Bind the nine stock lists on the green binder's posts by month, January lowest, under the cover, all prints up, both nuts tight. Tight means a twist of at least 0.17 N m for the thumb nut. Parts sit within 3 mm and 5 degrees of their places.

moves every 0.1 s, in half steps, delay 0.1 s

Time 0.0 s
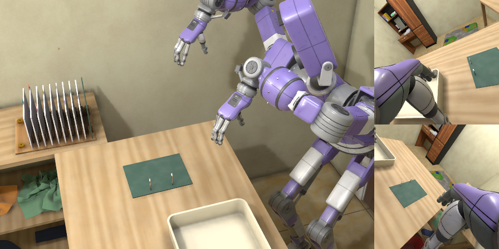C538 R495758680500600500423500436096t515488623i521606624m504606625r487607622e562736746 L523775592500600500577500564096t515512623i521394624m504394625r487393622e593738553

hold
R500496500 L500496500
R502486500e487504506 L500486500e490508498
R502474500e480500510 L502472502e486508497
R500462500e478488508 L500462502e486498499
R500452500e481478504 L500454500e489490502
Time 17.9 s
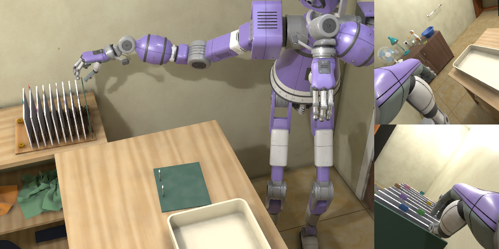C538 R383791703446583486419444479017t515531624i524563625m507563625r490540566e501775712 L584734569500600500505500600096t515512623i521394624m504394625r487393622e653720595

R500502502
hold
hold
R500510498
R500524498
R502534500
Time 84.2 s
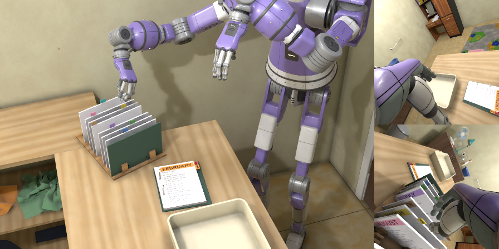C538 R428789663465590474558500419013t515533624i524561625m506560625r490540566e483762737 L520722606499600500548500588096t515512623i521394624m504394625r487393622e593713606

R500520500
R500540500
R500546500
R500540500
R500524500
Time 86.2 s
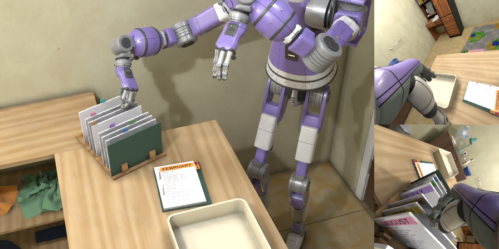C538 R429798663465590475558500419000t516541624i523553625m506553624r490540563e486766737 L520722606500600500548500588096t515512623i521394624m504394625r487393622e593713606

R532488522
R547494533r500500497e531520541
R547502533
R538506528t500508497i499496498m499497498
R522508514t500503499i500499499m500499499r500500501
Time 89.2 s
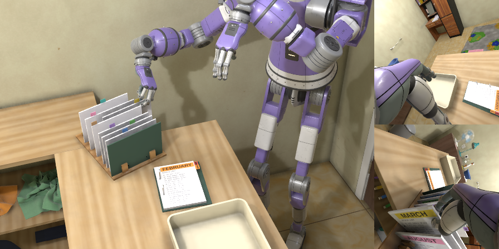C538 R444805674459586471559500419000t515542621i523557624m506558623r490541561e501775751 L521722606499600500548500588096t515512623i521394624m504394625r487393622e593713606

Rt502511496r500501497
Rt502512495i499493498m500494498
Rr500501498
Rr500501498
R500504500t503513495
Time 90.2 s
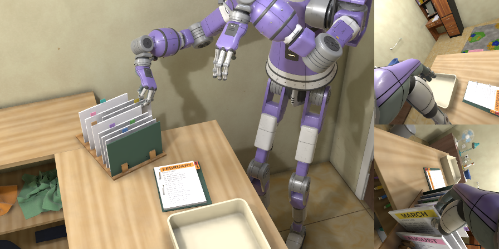C538 R444805674459586471559500419000t516542621i523557624m506557623r490543556e501775751 L521722606499600500548500588096t515512623i521394624m504394625r487393622e593713606

R498440498
R498418498
R496412491505500505500t502514494m499493497
R490418478510500510500
R485420462515500517500
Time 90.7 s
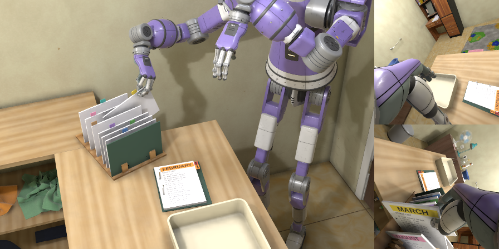C538 R443787673457586473559504419000t516542622i524557624m506557624r490543556e493767751 L520722606499600500548500588096t515512623i521394624m504394625r487393622e593713606

R483420448520498522500e433436467
R483420438524498525500e429422456
R488430435525500527500e437422447
R492440435525500527500e450438431
R497450428527498530500e463468403
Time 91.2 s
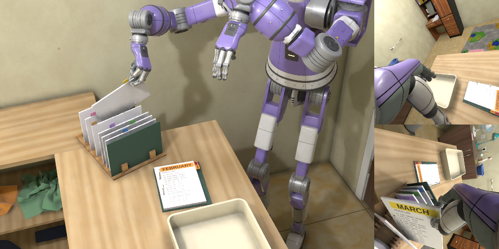C538 R438767659440579490555533423000t516542622i524557624m506557624r490543556e477749738 L520721606499600500548500588096t515512623i521394624m504394625r487393622e593713606

R503454421528494534500e475484385
R513462419530488536500
R520470424530482536500
R525480432526478535500
R528490438524474535500
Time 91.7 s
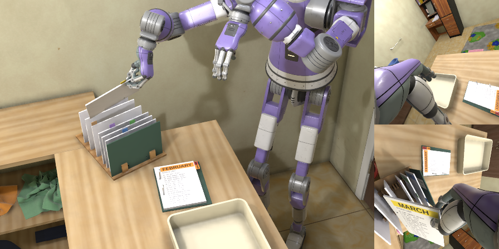C538 R440757640419558502546567441000t516541622i524557624m506556624r490543556e474746711 L520722606500600500548500588096t515512623i521394624m504394625r487393622e593713606

R533502443522472535500
R536510448520470534500
R542516451516470534500
R545522456514468533500
R550532461512466535500
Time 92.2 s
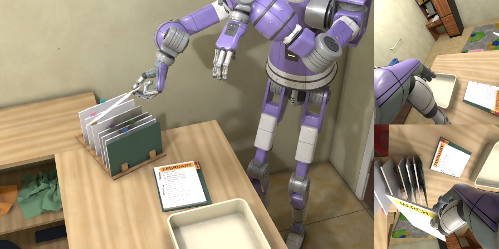C538 R449758625406531487533588466000t517541622i524556624m506556624r490543556e476748702 L520722606500600500548500588096t515512623i521394624m504394625r487393622e593713606

R551538465510466532500
R557550468508464532500
R562558471506462532500e516538511
R567570478503462527500e519544518
R570580483502464523500
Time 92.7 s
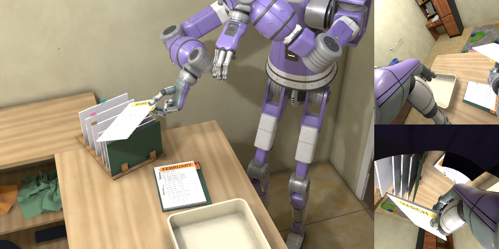C538 R464769615410505457514597481001t517541622i524556624m506556623r490543556e480756703 L520722606500600500548500588096t515512623i521394624m504394625r487393622e593713606

R565584492499468516500t501516493
R562588496500470510500
R555588502499474506500
R552590506500478502500
R539582507500486500500
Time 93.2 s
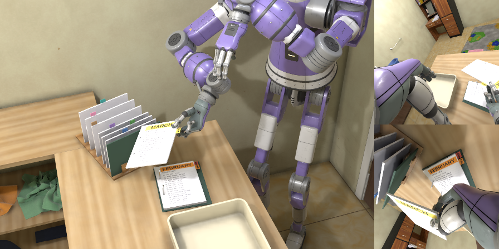C538 R481792613424495435508598484001t517541622i524556624m506556623r490543556e484765710 L520722606500600500548500588096t515512623i521394624m504394625r487393622e593713606

R531572506500492500500
R526564505500494500500
R523560506500494500500
R519556508
R515546507500498500500
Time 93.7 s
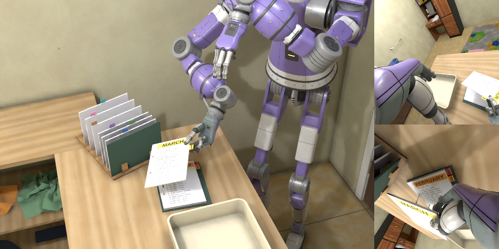C538 R489810614429496429509598485001t516541622i524556624m506556623r490543556e490772712 L520722606500600500548500588096t515512623i521394624m504394625r487393622e593713606

R510526502
hold
R500500500
hold
R500500500500498502500
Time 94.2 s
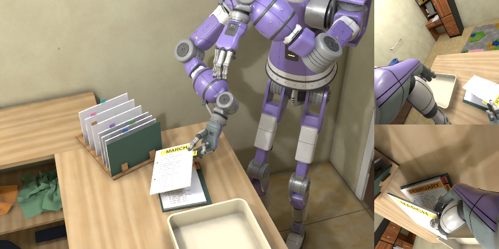C538 R491815615430496429509598485001t516541622i524556624m506556623r490543556e491774712 L520722606500600500548500588096t515512623i521394624m504394625r487393622e593713606

R500500502497490506500
R499500504494482509500
R499502504494476511500
R499502504493474513500
R499502504493474513500
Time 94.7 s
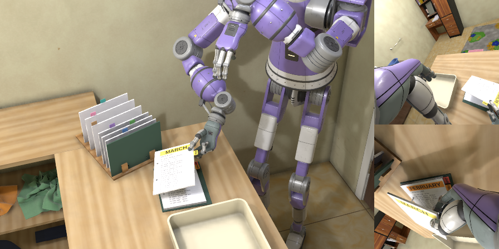C538 R491815615440489420505598482001t516541622i524556624m506556623r490543556e488771717 L520722606500600500548500588096t515512623i521394624m504394625r487393622e593713606

R499502504494478511500
R502500502497486507500
hold
hold
Rt501517493i498492498
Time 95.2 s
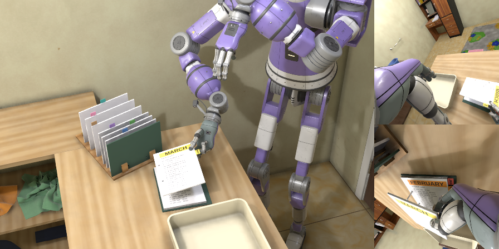C538 R492815615453483414501598480001t516541622i524556624m506556623r490543556e487769720 L520722606500600500548500588096t515512623i521394624m504394625r487393622e593713606

R498502500
R500510500
R500520500498502500500
R500520498
R500516498
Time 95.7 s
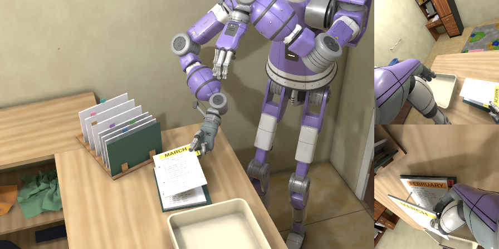C538 R492818615452482414501598479001t516540623i523556624m506556623r490543556e488771719 L520722606500600500548500588096t515512623i521394624m504394625r487393622e593713606

R500514500
R500516502
R500520500
R502522500
R502516500
